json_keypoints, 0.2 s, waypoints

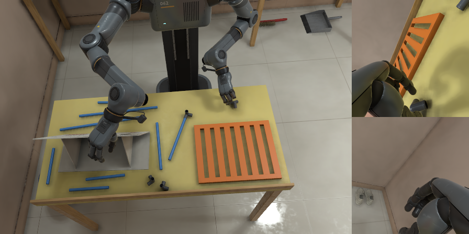R 776 -317 1131, 19 -19 -96, 71 -65 27, 29, tips 17 24 123, 26 70 125, 6 69 124, -13 40 67. L 410 203 823, 22 42 -88, -97 16 -16, 17, tips 17 -23 123, 26 -69 125, 6 -44 75, -13 -40 67. Base. Camera 1200 -51 2051, -51 -1 -86, 8 99 -6
{"right": {"points": [754.1, -293.7, 1246.5, 759.1, -300.7, 1124.3, 793.7, -332.6, 1137.3], "thumb": [16.9, 24.4, 123.2], "index": [25.6, 69.9, 124.7], "middle": [5.6, 69.5, 124.3], "ring": [-13.1, 40.4, 67.1]}, "left": {"points": [383.6, 152.5, 928.0, 391.8, 206.5, 819.5, 427.7, 200.4, 825.5], "thumb": [16.7, -23.2, 123.2], "index": [25.6, -69.5, 125.1], "middle": [5.6, -43.9, 75.4], "ring": [-13.1, -40.2, 67.1]}, "base": [0.0, 0.0, 0.000]}

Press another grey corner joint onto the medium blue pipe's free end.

{"right": {"points": [753.9, -293.3, 1246.6, 758.9, -300.3, 1124.4, 793.5, -332.2, 1137.4], "thumb": [17.0, 24.3, 123.3], "index": [25.5, 69.9, 124.7], "middle": [5.6, 69.7, 124.3], "ring": [-13.1, 40.4, 67.2]}, "left": {"points": [385.5, 155.6, 919.9, 393.6, 209.6, 811.5, 429.4, 203.7, 817.5], "thumb": [16.7, -23.1, 123.2], "index": [25.4, -69.7, 124.4], "middle": [5.6, -43.7, 74.9], "ring": [-13.1, -41.0, 66.6]}}
